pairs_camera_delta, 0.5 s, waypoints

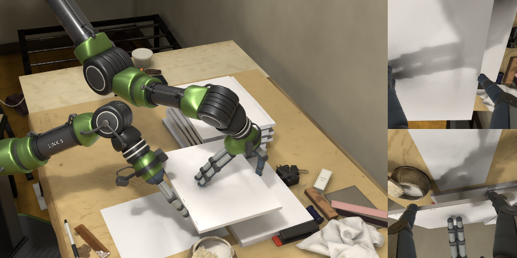R -49 143 1190, 46 54 70, -35 -62 71, 126, tips 0 -76 145, 12 74 146, -12 103 128. L 112 117 1242, -4 79 61, 94 -17 28, 126, tips 0 57 145, 12 -103 128, -12 -103 128. Camera 1754, 4 -79 -61

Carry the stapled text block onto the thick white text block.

R: position x=+114 y=-45 z=+38 rotation rx=+0.3 ry=+1.2 rz=-0.7 thumb thumb_x=+0 thumb_y=+1 thumb_z=+1 index index_x=+0 index_y=-5 index_z=+2 middle middle_x=+0 middle_y=+0 middle_z=+0 | L: position x=+102 y=-38 z=+36 rotation rx=-0.1 ry=+0.0 rz=+0.1 thumb thumb_x=+0 thumb_y=-30 thumb_z=-1 index index_x=+0 index_y=+0 index_z=+0 middle middle_x=+0 middle_y=+0 middle_z=+0
